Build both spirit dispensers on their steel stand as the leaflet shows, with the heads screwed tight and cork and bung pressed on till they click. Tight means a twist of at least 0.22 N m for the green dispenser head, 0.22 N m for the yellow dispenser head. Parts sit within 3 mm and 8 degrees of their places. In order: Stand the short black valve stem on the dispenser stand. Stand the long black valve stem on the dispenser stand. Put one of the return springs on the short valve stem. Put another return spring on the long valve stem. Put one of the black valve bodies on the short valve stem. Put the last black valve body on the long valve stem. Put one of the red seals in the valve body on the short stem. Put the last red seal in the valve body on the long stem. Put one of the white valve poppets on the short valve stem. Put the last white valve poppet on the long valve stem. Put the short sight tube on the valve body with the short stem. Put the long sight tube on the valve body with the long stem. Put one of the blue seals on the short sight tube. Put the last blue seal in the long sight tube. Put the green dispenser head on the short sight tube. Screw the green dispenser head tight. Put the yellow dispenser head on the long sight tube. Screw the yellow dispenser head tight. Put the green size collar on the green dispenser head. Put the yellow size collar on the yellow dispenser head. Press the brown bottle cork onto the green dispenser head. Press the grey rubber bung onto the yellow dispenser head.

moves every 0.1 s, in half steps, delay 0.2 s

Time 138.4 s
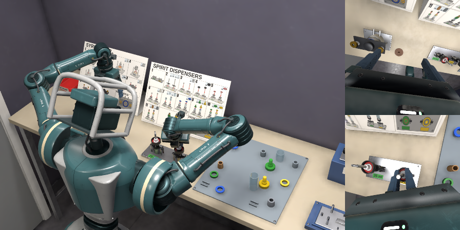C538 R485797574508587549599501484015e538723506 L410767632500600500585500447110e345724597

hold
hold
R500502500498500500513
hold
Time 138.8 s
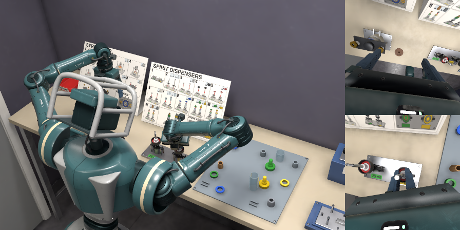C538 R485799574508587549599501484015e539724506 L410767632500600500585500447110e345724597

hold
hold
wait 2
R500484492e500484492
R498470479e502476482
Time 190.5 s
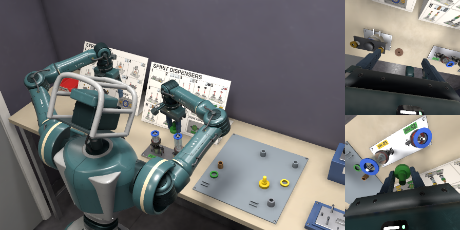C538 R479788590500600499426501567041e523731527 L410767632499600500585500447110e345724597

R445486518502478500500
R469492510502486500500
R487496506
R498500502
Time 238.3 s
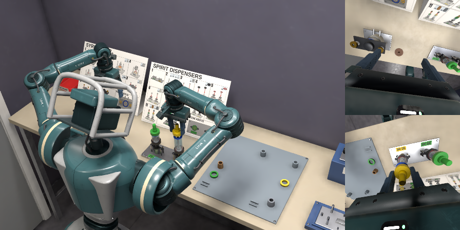C538 R485778572500600500413500550040e532720513 L410767632500600500585500447110e345724597

R500504500
R500504500
R500504500
hold
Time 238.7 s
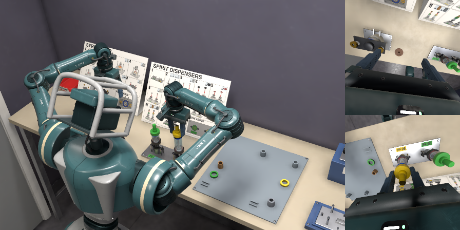C538 R485780572500600500413500549040e533721514 L410767632500600500585500447110e345724597

R500504500
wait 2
R500504500500544500500
R500504500500588500500e495484497
R500504500500604500500
R500504500500606500500
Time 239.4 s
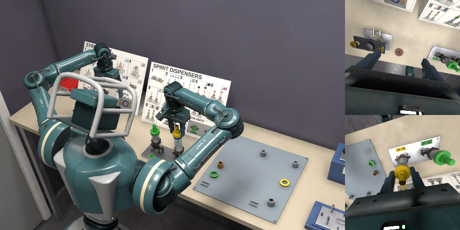C538 R485780572500600500420500560040e532720513 L410767632500600500585500447110e345724597

R500504500500608500500e491478496
R500504500500608500500
R500504500500606500500
R500504500500606500500e489476496
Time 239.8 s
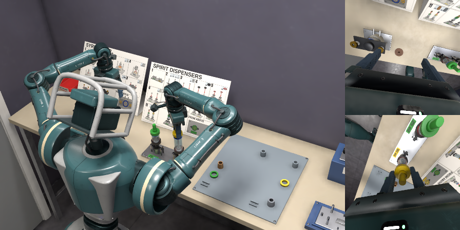C538 R485780572500600500487500599040e531716513 L410767632500600500585500447110e345724597

R500504500500606500500
R500504500500606500500
R500504500500606500500e484474497
R500504500500606500500
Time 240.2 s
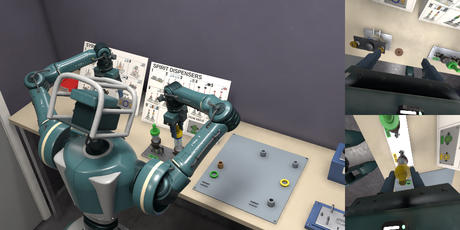C538 R485780572500600500562500579040e528711512 L410767632500600500585500447110e345724597

R500504498500606500500
R502504498500606500500e480472498
R502504500498606500500
R500504500498606500500
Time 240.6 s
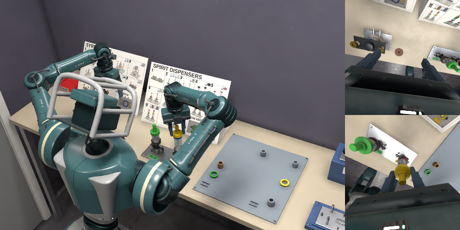C538 R485780572500600501599500511040e525706511 L410767632500600500585500447110e345724597

R500504500500606500500e472470496
R500504498500606500500
R500504498500606500500
R500502500498606500500e480484500
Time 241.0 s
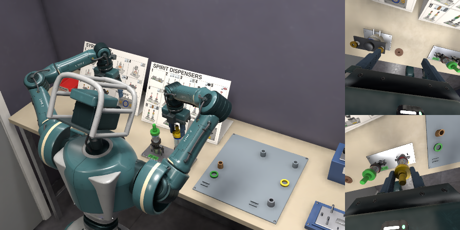C538 R485780572499600500577501436040e520699510 L410767632500600500585500447110e345724597

R502502500498606500500e493496503
R502502500498606500500e494494501
R500502498500604500500
R500502498500598498500
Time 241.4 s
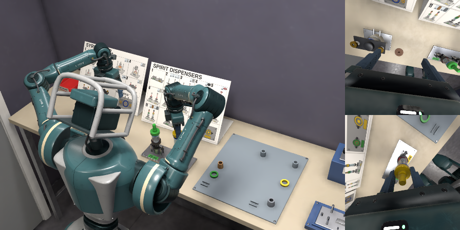C538 R485780572499600500507500400040e516695510 L410767632500600500585500447110e345724597

R500502500498562500500
hold
R500502500500502500500
hold
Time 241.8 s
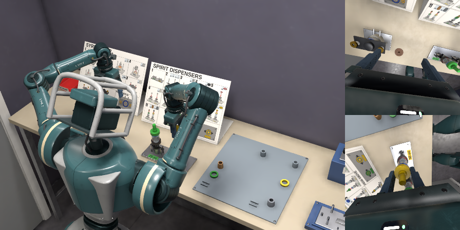C538 R485780572500600500445500417040e511692510 L410767632500600500585500447110e345724597

hold
R500502500500500500513
hold
hold
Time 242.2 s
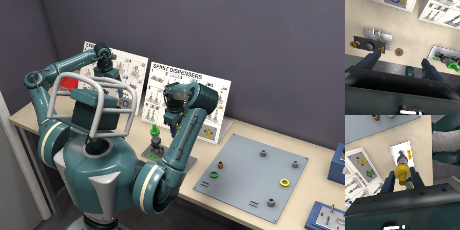C538 R485780572500600500444500417040e511691510 L410767632500600500585500447110e345724597

hold
R500500500500492500500
R500500500500452500500
R500500500500412500500
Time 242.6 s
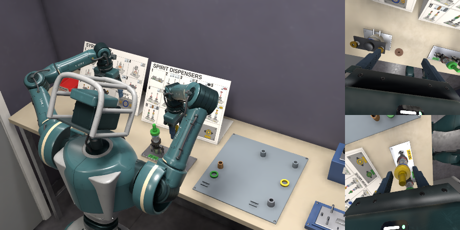C538 R485781572500600500443500418053e511691510 L410767632500600500585500447110e345724597

R502500500500396500500
R500500502500392500500
R500500502500390500500
R500500500500392500500
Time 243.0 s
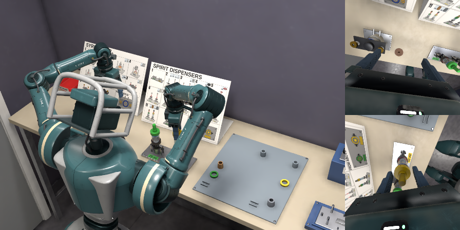C538 R485781572500600500495500400053e516696510 L410767632500600500585500447110e345724597

R500500500500392500500
R500502500500390500500
R500502500500392500500e518526504
R500500500500392500500
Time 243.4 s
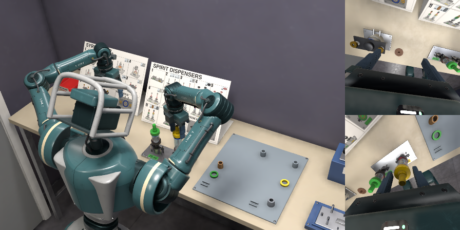C538 R485780572500600500570500429053e523703511 L410767632500600500585500447110e345724597

R500500500500392500500
R500500500500392500500
R500500500500390500500e511522504
R500500500500390500500
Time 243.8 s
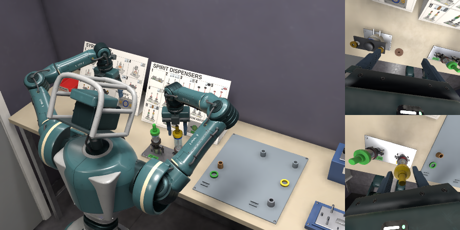C538 R485780572500600500600500503053e527709512 L410767632500600500585500447110e345724597

R500500500500392500500
R498502498498392500500
R498500500500392500500e507520504
R500500500500392500500
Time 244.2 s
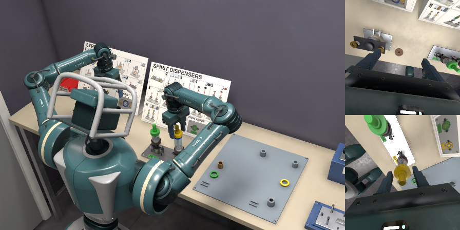C538 R485780572500600500565500576053e530715512 L410767632500600500585500447110e345724597

R500500500500390500500
R500500500500390500500
R500500500498392500500e505516503
R500500500498392500500
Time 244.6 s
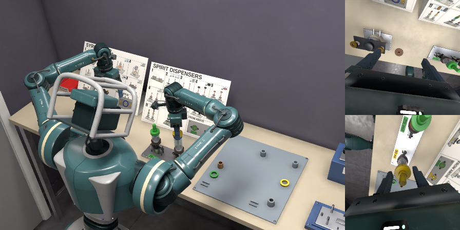C538 R485780572500600500488500599053e532720513 L410767632500600500585500447110e345724597

R500500500500390500500
R500502500500390500500e504514503
R500500500500392500500
R498500500498392500500
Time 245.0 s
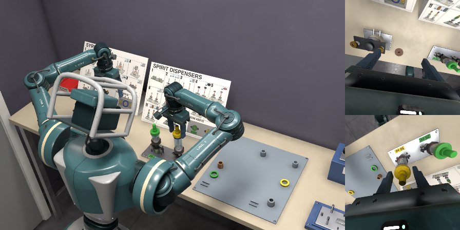C538 R485780572500600500419500558053e533724514 L410767632500600500585500447110e345724597

R500500500498392500500
R500500502500398500500
R500500500500436500500
R500500498500478500500
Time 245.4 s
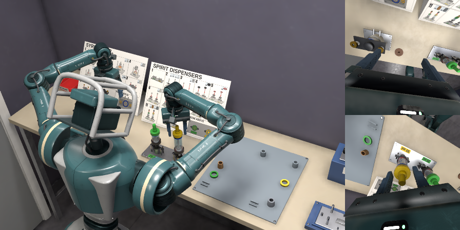C538 R485780572500600500402500480053e534728515 L410767632500600500585500447110e345724597

hold
hold
R500500502500500500483
hold
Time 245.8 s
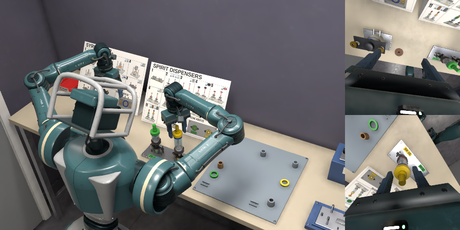C538 R485780572500600500412500453053e534729515 L410767632500600500585500447110e345724597

R500500500
hold
R500500500500508500500e501492496
R500500500500546500500e496486499
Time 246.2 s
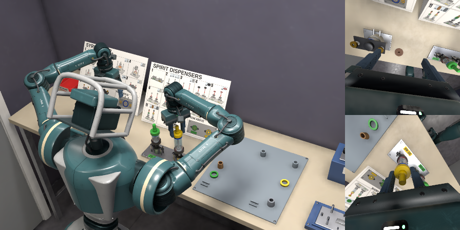C538 R485780572500600500412500453040e534729515 L410767632500600500585500447110e345724597

R500500500500586500495
R500500500500602500500
R500500500500606500500
R500500500500606500500e497480495
